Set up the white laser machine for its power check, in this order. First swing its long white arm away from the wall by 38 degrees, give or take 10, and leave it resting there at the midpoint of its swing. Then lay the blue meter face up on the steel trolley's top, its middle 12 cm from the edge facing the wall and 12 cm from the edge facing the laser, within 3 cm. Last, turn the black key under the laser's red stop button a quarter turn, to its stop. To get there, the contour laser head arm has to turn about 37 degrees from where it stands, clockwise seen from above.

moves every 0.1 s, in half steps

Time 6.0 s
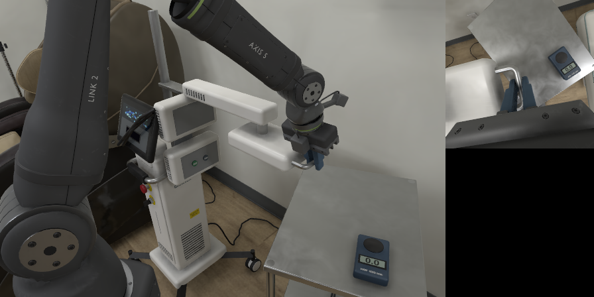C530 R549608407526594522566500425012

R479500484500508500500
R466500474500512500500
R456500469500514500500
R447500464500518500500
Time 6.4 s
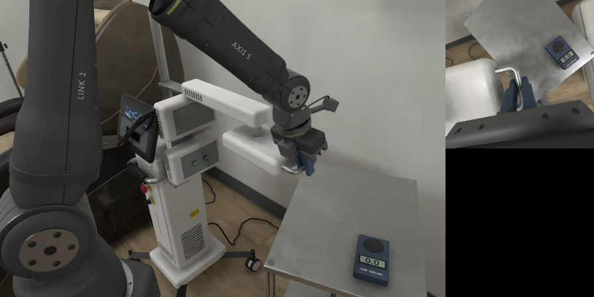C530 R542608402527594520561500420012

R436498460500520500500
R426498457501522502500
R419498458500522503500
R416498461500524503500
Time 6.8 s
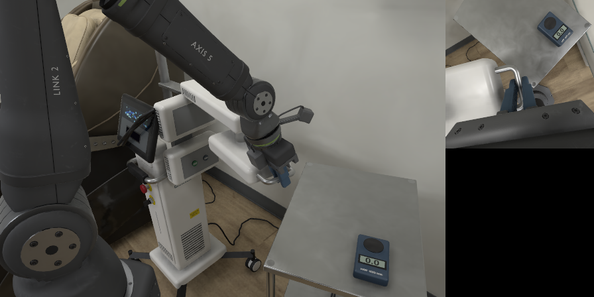C530 R525608392531594516546500411012

R415498464498524501500
R414498468498524501500
R413498470500524503500
R413498476500524503500
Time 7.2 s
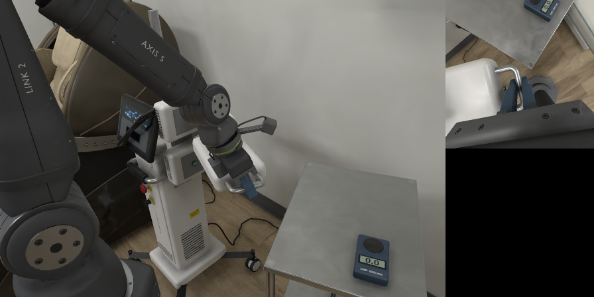C530 R506608385533594511531500405012

R411498477500524503500
R416498484498522501500
R420498485498522501500
R430498490501518502500
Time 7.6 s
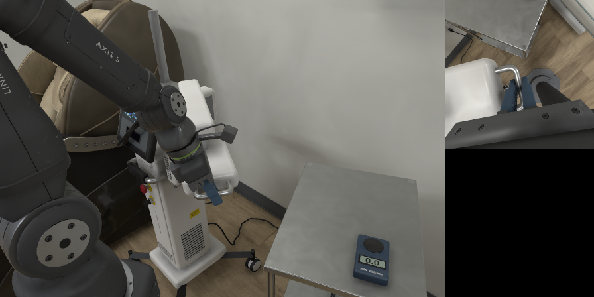C530 R489608381534594505517499401012

R440498493501516502500
R447498495501514502500
R456498497501512502500
R463498497500510503500
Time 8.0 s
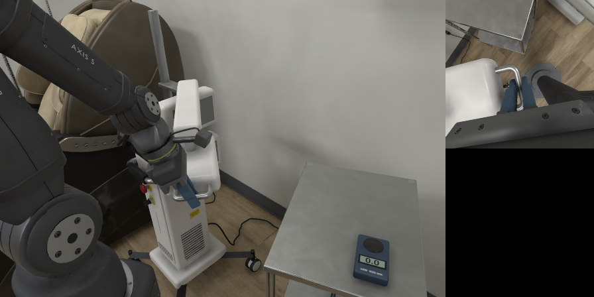C530 R479608381534594503509500400012

R475498498498508501515
R485498497
hold
R500498500501502502500
